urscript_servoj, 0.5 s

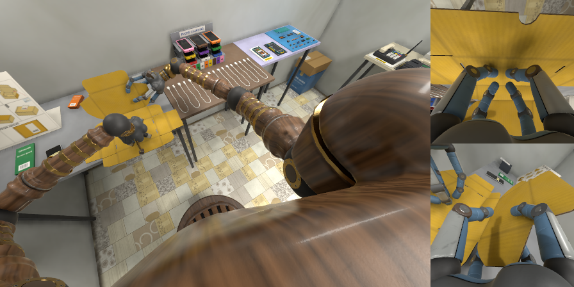R joints 19 60 -64 53 122 -69 20, 833 92 933, -8 95 -30, 98 1 -21, 60, tips 0 -40 179, 40 -2 179, 0 40 179, -42 6 180. L joints 51 65 -99 126 34 -90 31, 657 150 849, 51 2 -86, -64 67 -37, 29, tips 0 23 178, 25 -1 179, 0 -25 179, -25 0 179. Torso joints 270. Base. Head -26 61. Camera 93 -29 1497, 43 -22 -87, -44 -90 0
servoj([0.3271, 1.0527, -1.1083, 0.9230, 2.1288, -1.2039, 0.3487]) # right
rq_move(177) # right
set_thumb([0.000, -0.040, 0.179]) # right
set_index([0.040, -0.002, 0.179]) # right
set_middle([0.000, 0.040, 0.179]) # right
set_ring([-0.042, 0.006, 0.180]) # right
servoj([0.8961, 1.1364, -1.7229, 2.1956, 0.6013, -1.5735, 0.5342]) # left
rq_move(218) # left
set_thumb([0.000, 0.023, 0.178]) # left
set_index([0.025, -0.001, 0.179]) # left
set_middle([0.000, -0.025, 0.179]) # left
set_ring([-0.025, 0.000, 0.179]) # left
set_torso([0.270])
set_base([0.000, 0.000, 0.0000])
set_head([-0.4601, 1.0619])

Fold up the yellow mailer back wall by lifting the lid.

servoj([0.4063, 0.9933, -1.1118, 1.0955, 2.0888, -1.1703, 0.3474]) # right
set_index([0.040, 0.003, 0.179]) # right
set_middle([0.000, 0.039, 0.178]) # right
set_ring([-0.037, -0.002, 0.179]) # right
servoj([0.8995, 1.1265, -1.7452, 2.1804, 0.5770, -1.5544, 0.5342]) # left
rq_move(197) # left
set_thumb([0.000, 0.038, 0.184]) # left
set_index([0.044, 0.005, 0.186]) # left
set_torso([0.269])
set_base([0.000, 0.000, 0.0002])
